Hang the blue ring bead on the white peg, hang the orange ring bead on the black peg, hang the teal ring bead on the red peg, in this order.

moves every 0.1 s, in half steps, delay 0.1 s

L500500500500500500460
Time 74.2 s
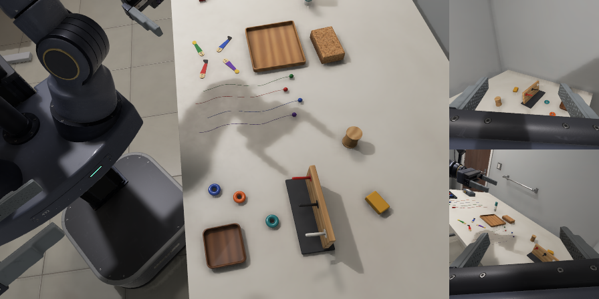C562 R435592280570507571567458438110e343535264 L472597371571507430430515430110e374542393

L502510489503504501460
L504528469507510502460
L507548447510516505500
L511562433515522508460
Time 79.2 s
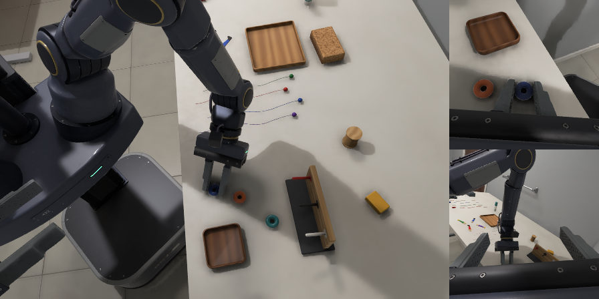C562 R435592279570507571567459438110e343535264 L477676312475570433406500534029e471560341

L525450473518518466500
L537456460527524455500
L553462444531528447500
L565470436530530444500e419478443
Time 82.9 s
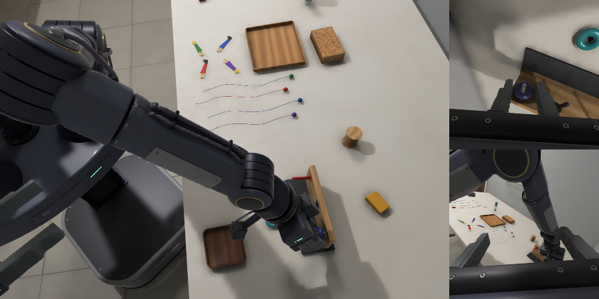C562 R435592279570507571567459438110e343535264 L530663284552583483479533592041e441563307

hold
hold
hold
hold
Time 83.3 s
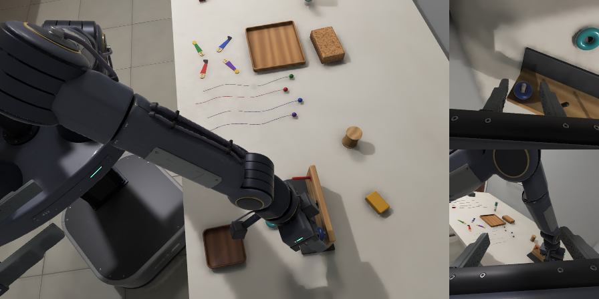C562 R435592279570507571567459438110e343535264 L530663284552583483479533592048e441563307

hold
L479484501
L459470503496498501500
L449466506485484513500
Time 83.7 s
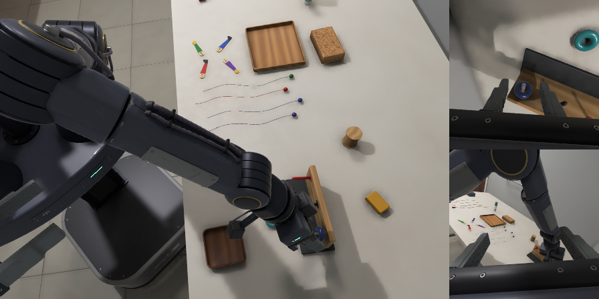C562 R435593279570507571567459438110e343535264 L528661284552583482479533592048e440562308

L456476513471470527500
L458486520465462535500
L453492531463460536500e517462549
L445498537462460536500e520460559
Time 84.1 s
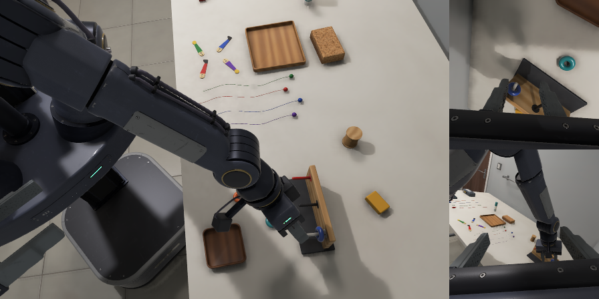C562 R435592279570507571567459438110e343535264 L519657287541588475453543577048e437554314

L441502545462458536500e529458575
L443506549464460537500e537462585
L441510551462460538500e543468589
L441514551462460536500e544478586
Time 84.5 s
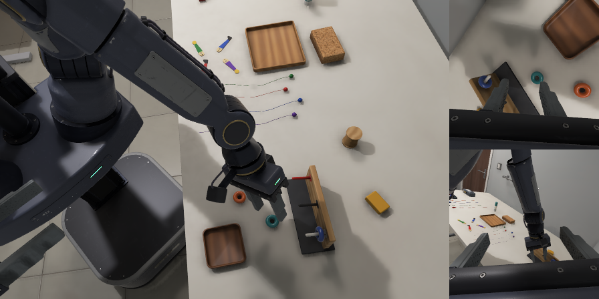C562 R435592279570507571567459438110e343535264 L507658296527588461423544547048e443546329

L443516551462460536500e543490576
L450518546463460536500
L457522542464460537500
L465524533462460538500
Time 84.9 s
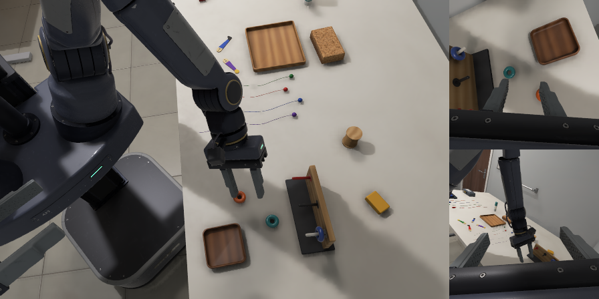C562 R435592279570507571567458438110e343535264 L496661306519581445405529511048e451543345

L473524526463460536500
L484520516470466529500
L492516507474474523500
L496510501485486513500
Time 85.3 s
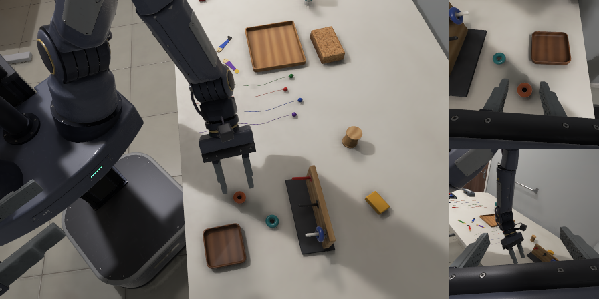C562 R435592279570507571567458438110e343535264 L492666310517571431402505481048e462548349

L498504501
hold
hold
L500514494
L502528487
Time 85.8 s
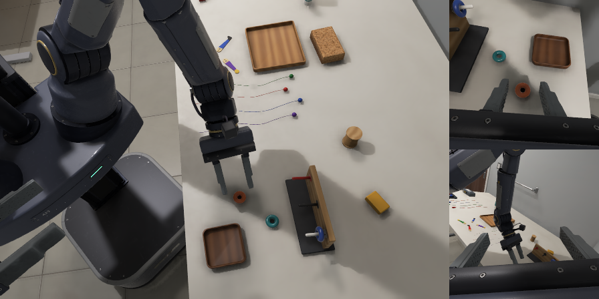C562 R435592280570507571567459438110e343535264 L492667310517568429403500477048e465551349

L502534487
L501528491
L499522498
L498516501
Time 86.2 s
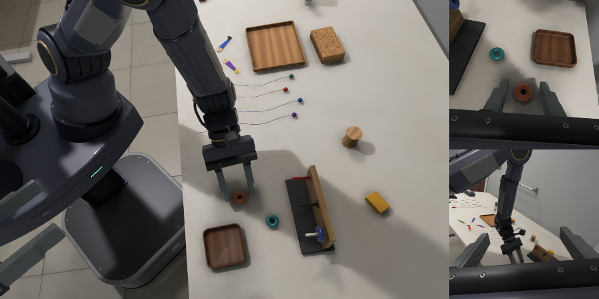C562 R435592279570507571567459438110e343535264 L492673308517568429403500477048e469556344

L498508501
L498502501
hold
L498498501500500500460
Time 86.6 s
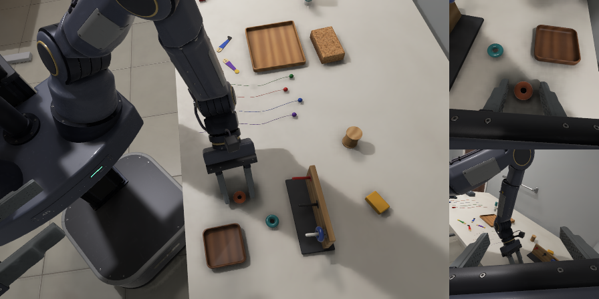C562 R435592279570507571567459438110e343535264 L492676308517568429403500477048e470559343

L498498501500500500460
L498498501500500500460
hold
L500498500500500500466
hold
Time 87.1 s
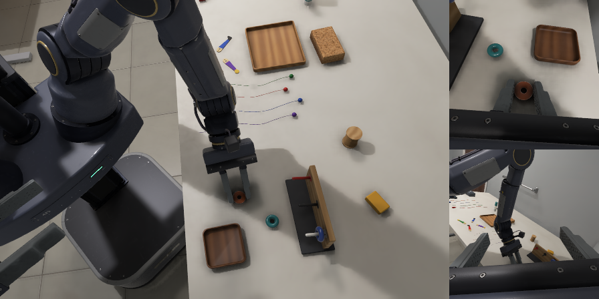C562 R435592279570507571567459438110e343535264 L492676307517568429403500477029e470559343

hold
hold
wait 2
L500480500503504495500
L503462497508510487500e463462502
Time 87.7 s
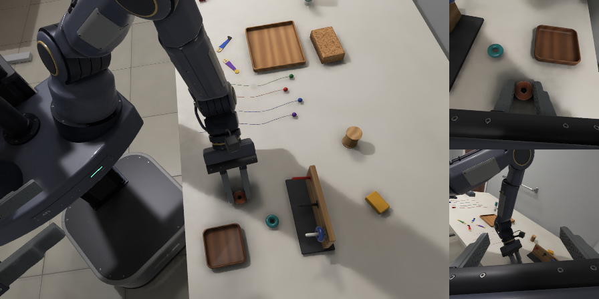C562 R435592279570507571567459438110e343535264 L493676307517568429403500477029e470558343

L508454491521522474500
L512458485530530463500
L521462480534536457500
L526466477534536457500
